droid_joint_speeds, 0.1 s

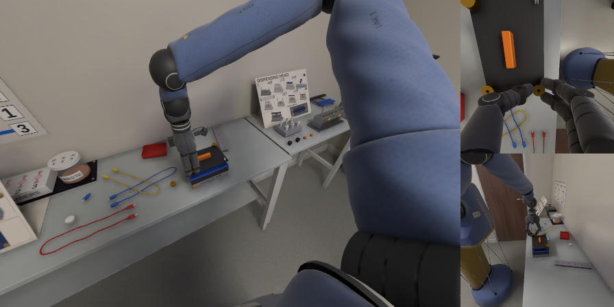R joints 123 27 -117 124 -65 18 3, 609 -74 120, 0 0 -100, -100 -2 0, 13, tips 0 -18 177, 15 16 178, -15 17 178. Torso joints 618. Base. Camera 134 -38 591, 69 -29 -66, -39 -92 0

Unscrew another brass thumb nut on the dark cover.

[0.06, -0.03, -0.05, 0.00, 0.06, 0.01, -1.78, 1.00, 0.000, 0.000, 0.000, 0.000, 0.000, 0.000, 0.000, 0.000, 0.000, -0.001, 0.000, 0.000, 0.00]
